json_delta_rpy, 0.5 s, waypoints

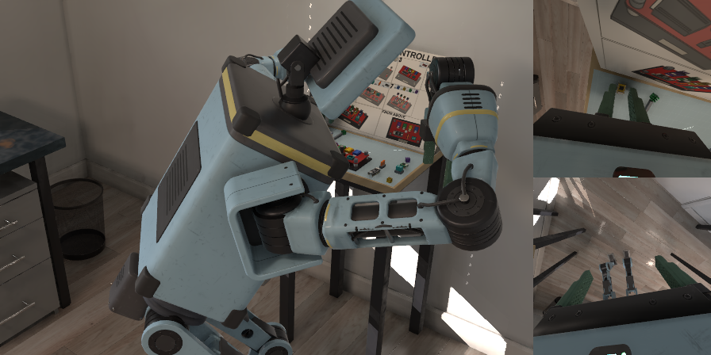R 411 -132 1102, 0 0 -100, 0 -100 0, 110. L 362 709 857, 0 0 -100, 76 -65 0, 23. Base. Camera -87 -1296 1757, 11 87 -48, 99 -12 0

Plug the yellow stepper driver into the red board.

{"right": {"position": {"x": 0.1, "y": 0.0, "z": -0.1}}, "left": {"position": {"x": -0.4, "y": 0.1, "z": -17.7}, "rotation": {"roll": -0.1, "pitch": 0.1, "yaw": 0.9}}, "base": {"forward": -0.1, "left": 0.0, "turn_left": 0.0}}
